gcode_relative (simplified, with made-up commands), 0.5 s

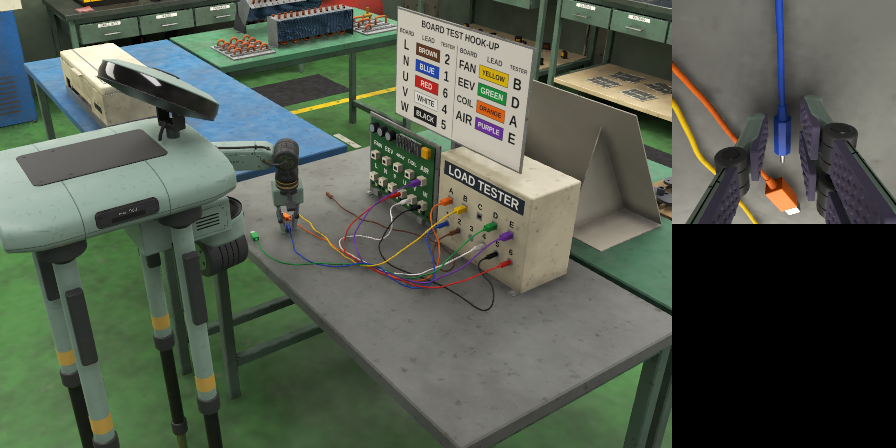R 542 231 874, 7 18 -98, -93 38 0, 22. Base. Camera -328 -1395 1900, 47 74 -49, 84 -54 -2

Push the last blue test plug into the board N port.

G91 G1 X0.7 Y0.4 Z-1.9 A0.0 B0.0 C0.0 S0.0
